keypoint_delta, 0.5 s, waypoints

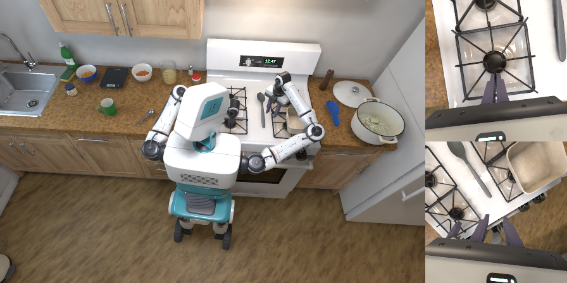R 362 1089 928, 0 100 0, 72 0 -70, 40. L 141 1255 972, 2 97 25, 100 0 -6, 4. Base. Camera 2216, 2 83 56, 100 -2 0

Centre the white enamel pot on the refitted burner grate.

R499500500501500499501500499 L500524499522500500478500503 B500500500
